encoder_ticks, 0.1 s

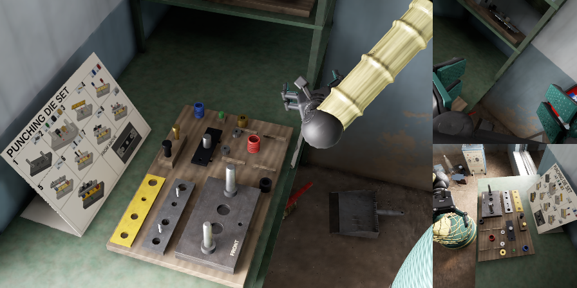R joints 170 33 28 141 -96 -108 -61, 498 -382 288, 29 -92 -28, -88 -37 31, 112. Torso joints 494. Camera 354 596 1080, 27 -64 -72, -93 -37 -1
3978,2421,2362,3655,952,815,1356,112,494

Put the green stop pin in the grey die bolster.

3974,2423,2361,3650,954,819,1349,112,494
